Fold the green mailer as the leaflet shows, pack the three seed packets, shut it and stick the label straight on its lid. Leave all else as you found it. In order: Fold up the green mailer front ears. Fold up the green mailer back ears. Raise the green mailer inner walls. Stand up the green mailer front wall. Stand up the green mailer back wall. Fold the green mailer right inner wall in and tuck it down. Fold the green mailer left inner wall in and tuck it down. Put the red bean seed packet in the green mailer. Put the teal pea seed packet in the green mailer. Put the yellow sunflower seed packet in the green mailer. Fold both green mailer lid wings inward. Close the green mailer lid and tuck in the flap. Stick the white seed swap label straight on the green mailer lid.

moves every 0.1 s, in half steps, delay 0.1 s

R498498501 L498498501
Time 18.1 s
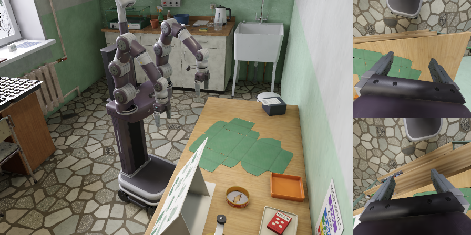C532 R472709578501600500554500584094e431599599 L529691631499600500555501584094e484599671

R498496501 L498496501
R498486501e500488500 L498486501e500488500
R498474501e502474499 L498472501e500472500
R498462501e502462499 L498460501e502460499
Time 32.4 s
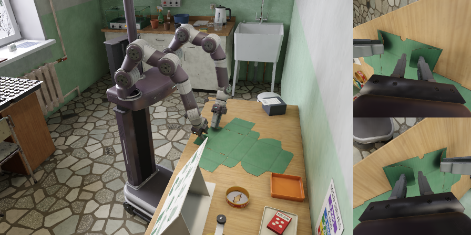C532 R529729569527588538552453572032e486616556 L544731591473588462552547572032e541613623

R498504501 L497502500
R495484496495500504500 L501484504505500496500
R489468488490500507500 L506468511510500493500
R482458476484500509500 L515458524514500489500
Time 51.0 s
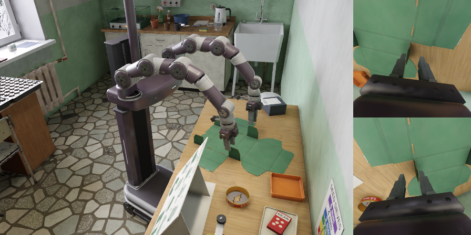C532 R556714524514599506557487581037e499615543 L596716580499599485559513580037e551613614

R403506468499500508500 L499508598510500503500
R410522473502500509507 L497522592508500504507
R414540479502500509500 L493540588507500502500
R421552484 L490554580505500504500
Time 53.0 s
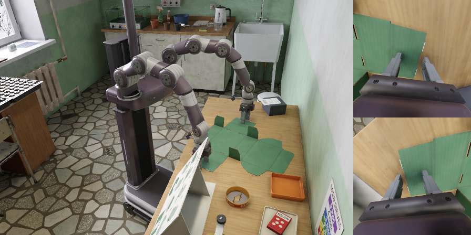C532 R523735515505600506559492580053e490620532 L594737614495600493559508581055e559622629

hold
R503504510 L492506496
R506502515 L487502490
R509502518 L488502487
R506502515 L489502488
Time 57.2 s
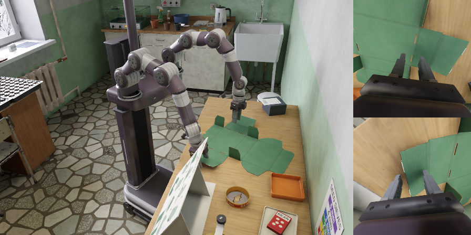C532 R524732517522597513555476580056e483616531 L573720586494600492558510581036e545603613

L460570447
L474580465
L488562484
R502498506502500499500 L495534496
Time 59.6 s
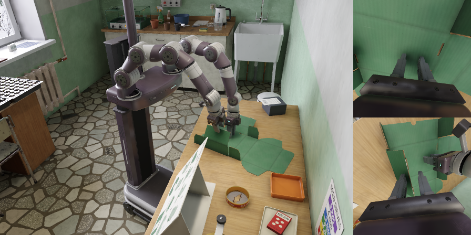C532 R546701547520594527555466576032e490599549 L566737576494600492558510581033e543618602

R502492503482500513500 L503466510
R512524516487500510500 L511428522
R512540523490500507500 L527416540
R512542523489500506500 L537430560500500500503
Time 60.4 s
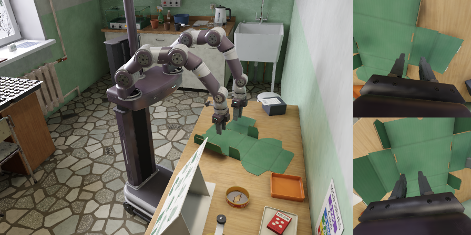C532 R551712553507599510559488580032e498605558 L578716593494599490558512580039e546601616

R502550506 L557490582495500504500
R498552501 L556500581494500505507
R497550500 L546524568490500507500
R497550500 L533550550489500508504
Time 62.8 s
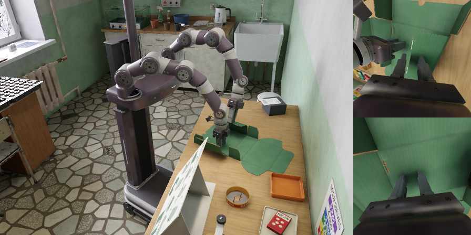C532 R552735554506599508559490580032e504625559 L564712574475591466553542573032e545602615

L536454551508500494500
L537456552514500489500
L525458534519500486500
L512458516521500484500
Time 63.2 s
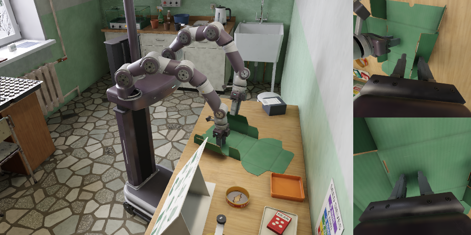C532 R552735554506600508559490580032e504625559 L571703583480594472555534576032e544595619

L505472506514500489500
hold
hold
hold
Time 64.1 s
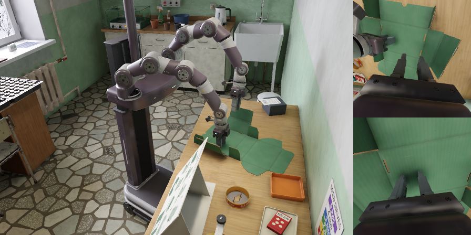C532 R552735555507599508553490584032e503624559 L571699585487597481563523574032e539589619

R504464515492442483514 L469508528500558483510
R504466515492442483500 L470508527500558483500
R506468515492442483509e491486504 L472510526500558483509e491488502
R512470519494440482500e485482506 L472512526501560484500
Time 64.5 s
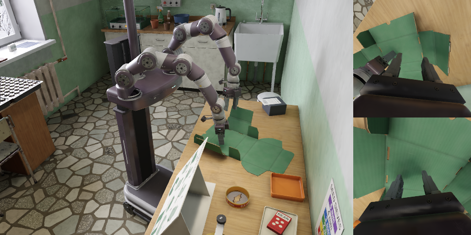C532 R553728558516598506511492599050e501617561 L565701591492599485591513540052e536586620

R515474524497440482509e491486504 L472516526504560485508
R520480533500440483500e491500504 L473522528505560486500e492504499
R527482540503440480509 L473526528506560488505e504506495
R533490548507440480500 L473534528508560491500
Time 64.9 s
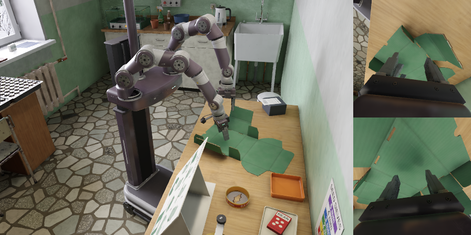C532 R557723563525596512467497594068e498614563 L560705597497599488600502497069e533586621

R538498551511442482508 L475540526511558494500
R543502558514442482500 L476544528514560495500
R542502556514446482509 L479542526512556496500
R524500535509466488500 L485526516508534497500
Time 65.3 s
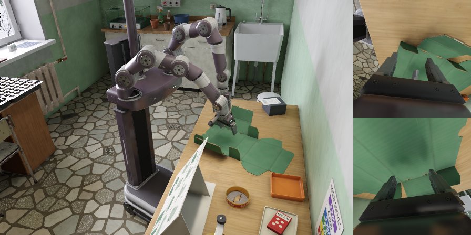C532 R565722574528591530429498571085e499622563 L555714603499600496588499453074e535590618

R506498511504488495500
hold
hold
hold
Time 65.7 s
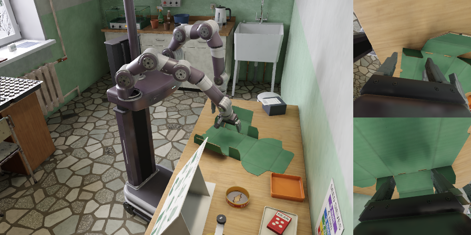C532 R568722579528588538419500559094e500626564 L553717605500600500580500440074e536592617

R497500500
R497506500 L499504498
R497538500 L499528498
R497568500 L499552498
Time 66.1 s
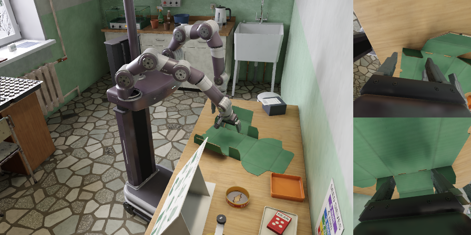C532 R568723579528588538420500559094e500627564 L553717605500600500580500440074e536592617

R497566500 L500552497
R497544500 L503538498
R498518501 L510514493
R494516502 L521496484
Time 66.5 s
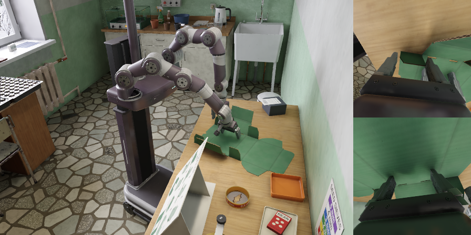C532 R569734578528588538419500559093e501637563 L554728605500600500580500440074e540601614

L527486480
L527480480
L528476477
L531474474
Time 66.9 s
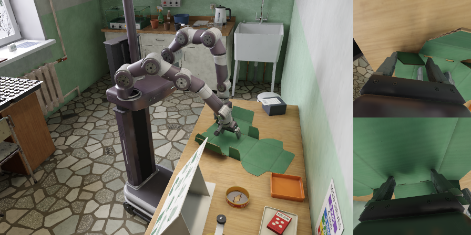C532 R569734578529588538420501560093e501638563 L557726602499600501580501441076e541601613

R500500500500500500500 L498502501500500500500
R503500500
hold
hold
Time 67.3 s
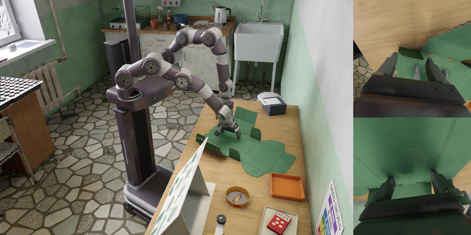C532 R569734578529588538420501560094e501637563 L559725600499600501580501441074e540601613

hold
R503490488501508502500 L495500516500508500500
R508486477500514503500 L494504532499514498500
R508498484 L501512524499510498500
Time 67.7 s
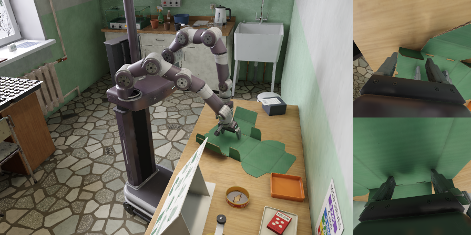C532 R570733577529588537421500562094e501637563 L559725602499600501579501439074e541601614

R500518497 L507518510
R498518501 L507514502
hold
hold
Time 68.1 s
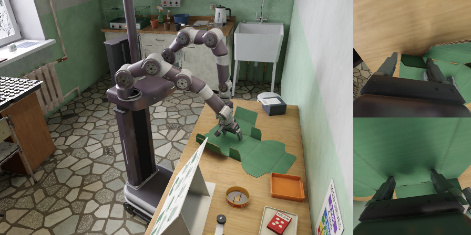C532 R571734575531588535424501565093e501638562 L560728605499600500576500435074e543603616

hold
hold
R496512501 L512496489
R497514502 L523490480
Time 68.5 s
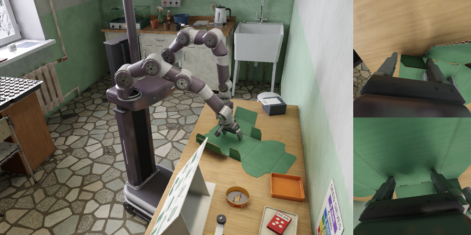C532 R571734575531588535424501565093e501638562 L560728605499600500576501435074e543603616

L524484479
R497514502501500502500 L523480480
L525476476
L526476475
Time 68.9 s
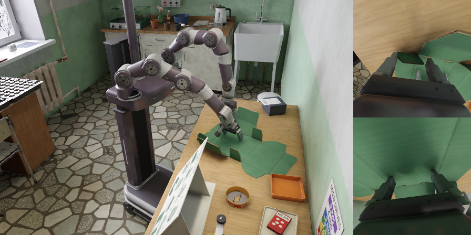C532 R571734574531588535424501565094e502638562 L564725601499600501576501435075e543603615

L530478473
R494514505 L527482472
L527486472
L528490471
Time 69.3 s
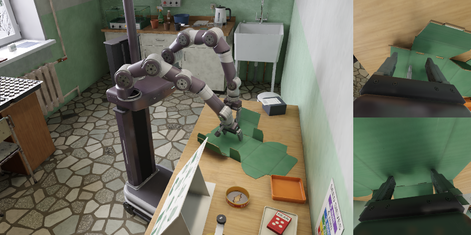C532 R571734574531588535424501565094e502638562 L570721595499600500576501435074e543601614

L530498473
L531502472
L530506473
L528506474
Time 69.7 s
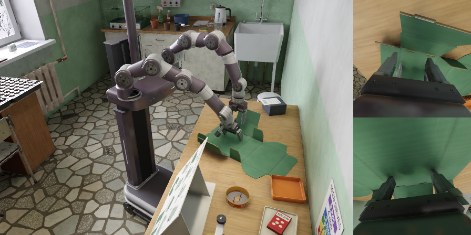C532 R571734574531588535424501565094e501638562 L577721589499600500576501435074e544605611

L518504484
hold
hold
hold
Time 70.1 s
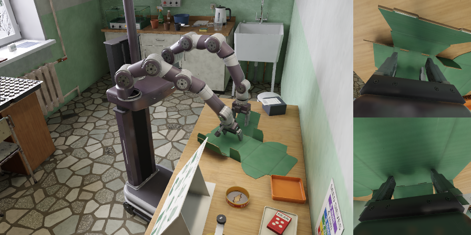C532 R571734574531588535424501565094e501638562 L580722586499600500576501435074e546608610

hold
hold
L500502500
hold
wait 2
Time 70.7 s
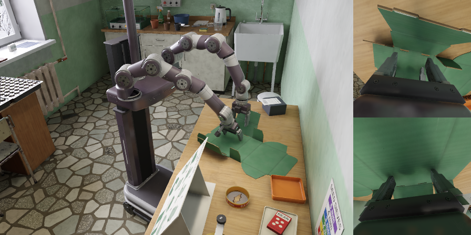C532 R571734574531588535424501565094e501638562 L580722586499600500576500435074e546608610

R490514507501496502500 L494480505502496499500
R488514511501492502500 L490462510502494499500
R482514516501486502500 L484458515500488500500
R474514522500480503500 L477468520500482500500
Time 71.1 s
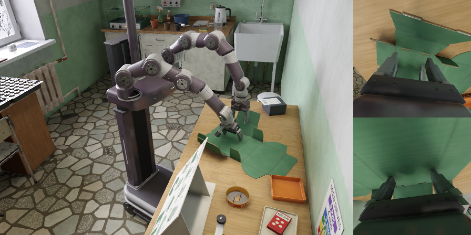C532 R571734575531588536423501563093e501638562 L579717587500600500578500438074e544605611

R471514524500476503500 L472482523500478500500
R469514526501472502500 L468494524500478500500
R468514524501472502500 L465498524498476501500
R468514524501472502500 L467498522498476501500
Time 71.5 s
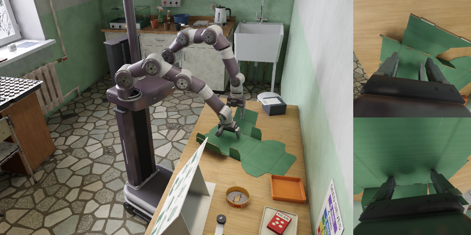C532 R567734578524588541413501550093e501638562 L573714592500600500587500451074e541598613

R466514525501472502500 L465500524501476502500
R467514522500474503500 L466500521501476502500
R472514519500476503500 L470498517500480500500
R473514518501480502500 L477498512500484500500
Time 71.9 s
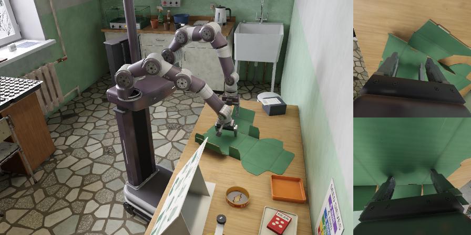C532 R563734582516588544406501534094e501638563 L566714597500600500595500468074e539595615

R478514514501484502500 L482500509500488500500
R481514512501490502500 L488500507
R484514509501494502500 L492498503500498500500
hold
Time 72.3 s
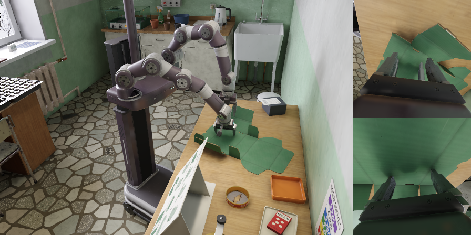C532 R561734583513588545404501526093e501638564 L563714599500600500597500475074e537593616

hold
L500500500
R489512506 L498500504500502500500
R489508506 L492500516500514500500
R489504506 L486500531500528500491
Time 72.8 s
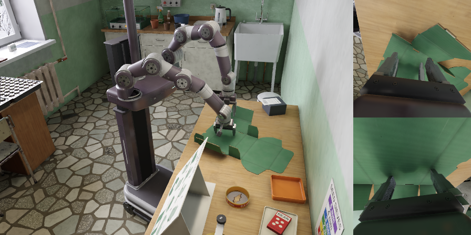C532 R561734583513588545403501526094e501638564 L563714599500600500596500473074e537593616

R489498506 L483500538500534500500
R492494506 L483502538500534500489
R497490502 L482502536502532499500
R499488498500500500500 L482502536503532500490
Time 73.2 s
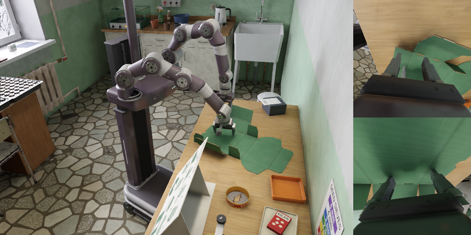C532 R560733584512588546403500525094e501637564 L560715607500600499587500451055e538592620

R507490492500514500500 L496504531500520500500
R518496487500528500500 L506508525500506500488
R524498485500534500500 L513512520
R525498484500536500500 L513518518502500499488
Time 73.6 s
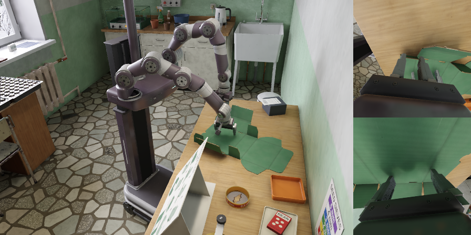C532 R563732582518588544407500538094e501636564 L560716613500600500580500441033e539592623

R524504485500534500500 L507528512
R520512487500530500500 L501534504
R512518493500520500500 L498530501500500500500
R503516498 L498520497
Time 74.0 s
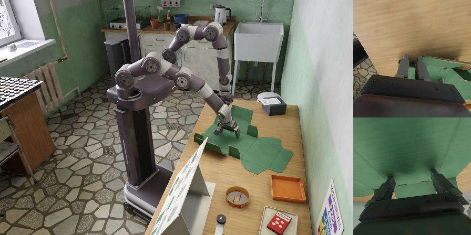C532 R568734580527588539419499558093e501636564 L561723615500600500580500441021e543597624

R496516501 L486510481
L471504462
L467502452
L468502457
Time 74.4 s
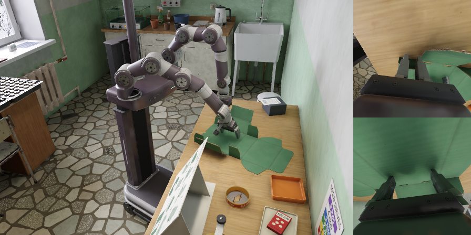C532 R568734580529588538420501560093e501637564 L557725610500600500580500441021e542599620

L487498482
L506494508
L514492519
L514488519
